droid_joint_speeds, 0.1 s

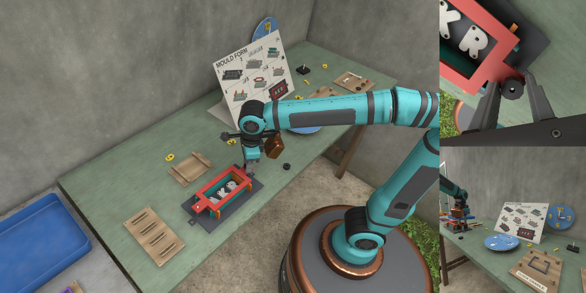R joints -35 -10 116 0 73 161, 459 276 77, 0 0 -100, 80 -59 0, 33. Camera 16 838 910, 50 -48 -72, -68 -73 1

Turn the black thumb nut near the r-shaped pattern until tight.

[-0.01, 0.00, 0.00, 0.00, 0.01, -1.97, 0.70]
